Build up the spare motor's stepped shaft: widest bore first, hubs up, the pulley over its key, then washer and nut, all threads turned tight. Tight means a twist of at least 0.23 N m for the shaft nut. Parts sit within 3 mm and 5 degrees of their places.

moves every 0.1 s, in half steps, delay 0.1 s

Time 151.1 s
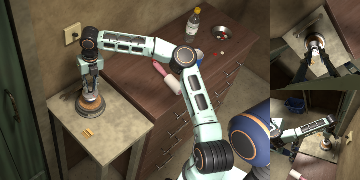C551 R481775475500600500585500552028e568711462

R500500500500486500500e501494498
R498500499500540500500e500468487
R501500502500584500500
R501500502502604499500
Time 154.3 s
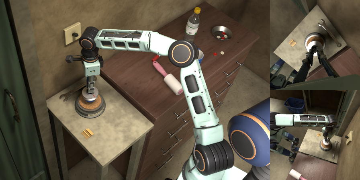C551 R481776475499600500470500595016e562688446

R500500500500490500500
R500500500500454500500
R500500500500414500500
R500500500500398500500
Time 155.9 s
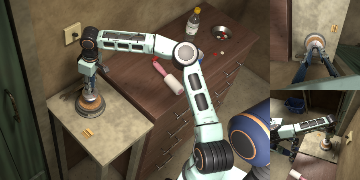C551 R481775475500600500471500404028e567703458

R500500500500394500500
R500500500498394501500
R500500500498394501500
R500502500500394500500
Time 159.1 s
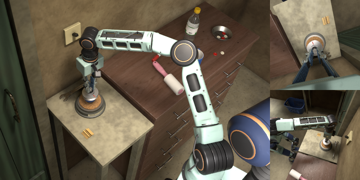C551 R481776475499600500419499442016e565692451

R502500499501606496500e494494493
R502500499501606498500e498500501
R502500499501606498500
R502500499499606498500e498500499
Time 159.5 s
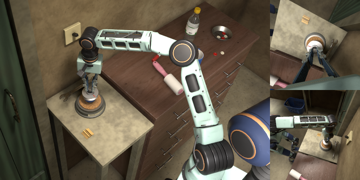C551 R481776475499600500402499519016e563690449

R502500499499606498500e501502502
R502500499499606498500e499504502
R500500500499600498500
R500500500499560498500
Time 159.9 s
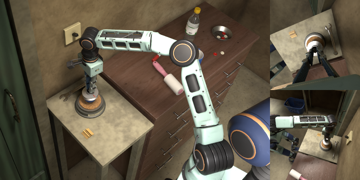C551 R481776475499600500445499584016e564690449

R500500500499522498500
hold
hold
R500500500500498500512
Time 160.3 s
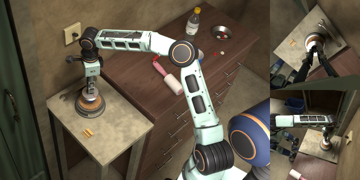C551 R481776475500600500470500595016e563689448

R500500500500490500500
R500500500500454500500
R500500500500416500500
R500500500500398500500
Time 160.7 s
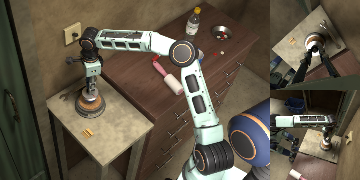C551 R481776475500600500456500590028e563690448

R500500500498394501500
R500500500498394501500
R500500500500394500500
R500500500500394500500
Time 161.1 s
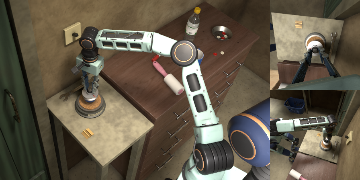C551 R481776475500600500405500532028e565695452

R500500500499394502500
R501500502499396502500
R500502500500394500500
R500500500500394500500
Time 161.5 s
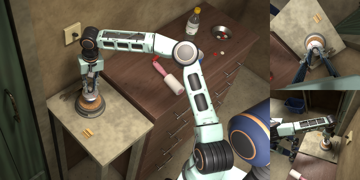C551 R481776475500600500411499454028e567699456

R500500500500394500500
R500500500500394500500
R499502498500394500500
R500500500498394501500
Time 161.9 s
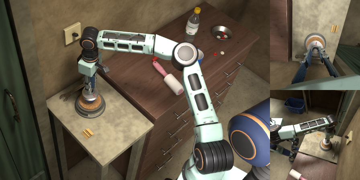C551 R481776475500600500472500404028e567704458

R500500500498396501500
R498500501501394502500
R500500500501394502500
R500500500500394500500
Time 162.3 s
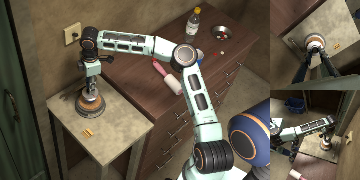C551 R481776475500600500549500413028e568708460

R500502500500394500500
R500500500500396500500e500500500
R502500499498394501500
R500500500499394502500e502496499
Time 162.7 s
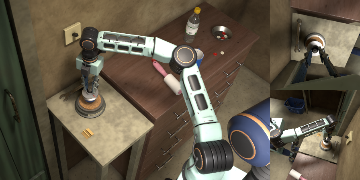C551 R481776475500600500597500475028e568710461

R498502501501394502500
R500498500501394502500
R500500500500402500479
R501500502500438500500
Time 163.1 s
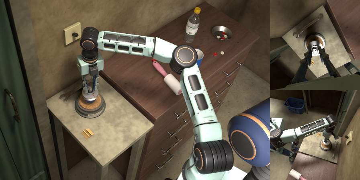C551 R481776475500600500585500553028e568711462

R499500498500486500500
R500500500500540500500
R502500501500584500500
R502500501499604498500
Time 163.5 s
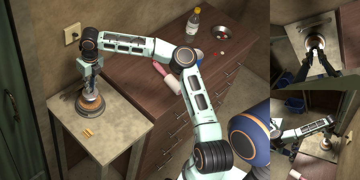C551 R481776475500600500577500564016e568712462

R502500501501608498500
R502500499501608498500
R502500499501606498500
R502500501501606498500
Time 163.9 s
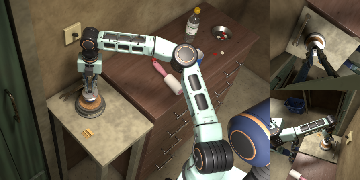C551 R481776475499600500599501489016e568707460

R502500501499606498500
R502500501499606498500
R502500499499606498500
R502500499499606496500
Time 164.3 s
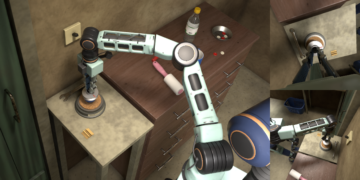C551 R481776475499600500561501421016e568703458

R502500499499604496500
R502500499499608498500
R502500501501606498500
R502500499499604498500
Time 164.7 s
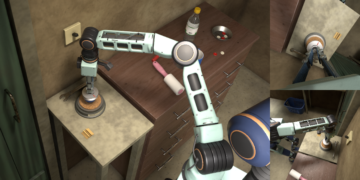C551 R481776475499600500485500401016e567698455

R502500499499606498500
R502500499499606498500
R502500499499608498500
R502500499499606496500
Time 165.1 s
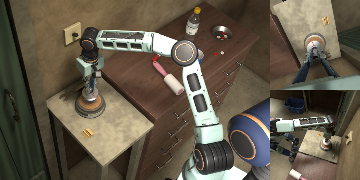C551 R481776475499600500419499441016e565693452

R502500499499606496500
R502500499501606498500e493492492
R502500499501606498500e498498499
R502500499501606498500e498498499
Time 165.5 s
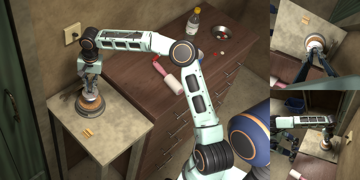C551 R481776475499600500402499518016e563690449

R502500499501606498500e498502501
R502500499499606498500
R502500499499598498500
R502500499499562498500
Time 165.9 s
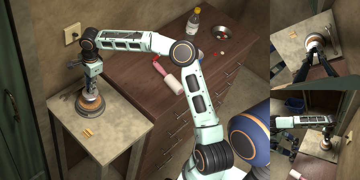C551 R481776475499600500445499584016e563690448

hold
hold
hold
R502500499499498498512
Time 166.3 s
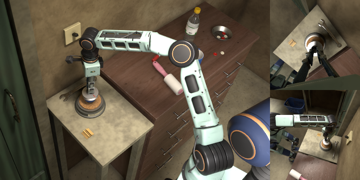C551 R481776475499600500470500595016e563688447

R502500499499490498500
R500500500500454500500
R498500501500416500500
R500500500500396500500
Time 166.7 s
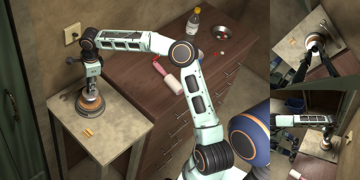C551 R481776475500600500456500590028e563689448

R500500500498394501500
R500500500498394501500
R501500502499394502500
R498500501499394502500
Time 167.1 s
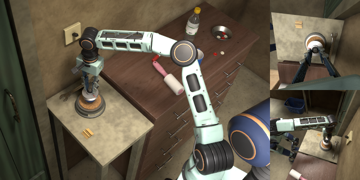C551 R481776475500600500405500532028e565694452

R500500500500394500500
R499500498500394500500
R500500500500394500500
R500500500500394500500
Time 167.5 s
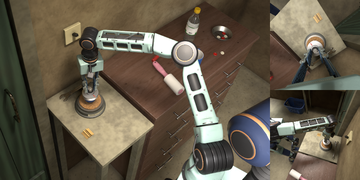C551 R481776475500600500411500454028e566699455

R500502500498394501500
R500502500498396501500
R501500502501394502500
R498498501501394502500
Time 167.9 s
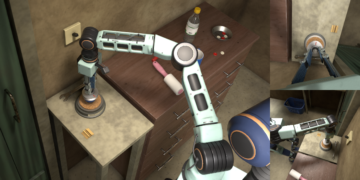C551 R481776475500600500472500404028e567704458

R499500498500394500500
R500502500500396500500
R500500500500396500500
R500500500500394500500
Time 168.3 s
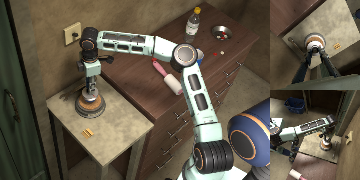C551 R481776475500600500549500413028e568708460

R500500500498394501500
R500502500498394501500e502502501
R500500500501394502500
R500500500501394502500
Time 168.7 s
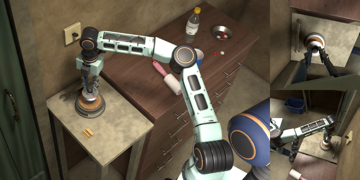C551 R481776475500600500597500475028e568710461

R500500500500394500500e499498498
R500500500500394500500
R499498498500402500479
R501500502498436501500
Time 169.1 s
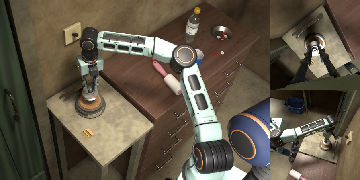C551 R481776475500600500586500552028e568710461

R501502502498484501500
R500500500500542500500
R502500501502586499500
R502500499502604499500
